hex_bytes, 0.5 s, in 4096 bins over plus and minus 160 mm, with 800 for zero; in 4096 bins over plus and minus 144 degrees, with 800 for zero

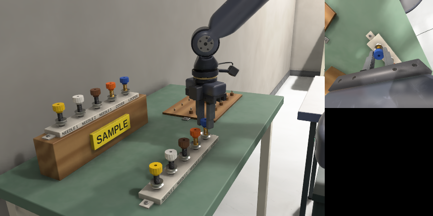R 101 345 803, 0 100 0, 59 0 -80, 26. Base. Camera 410, -2 35 94, 100 5 0

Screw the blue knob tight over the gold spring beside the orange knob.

8008018008077FF95ED5D800800800
